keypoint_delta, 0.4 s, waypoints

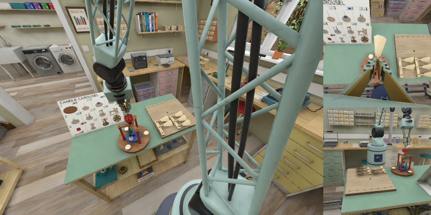R -226 458 520, -11 93 35, 96 0 28, 5. Base. Camera 758, 0 65 76, 100 0 0

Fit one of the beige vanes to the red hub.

R497504514511508480502508478 B500500500
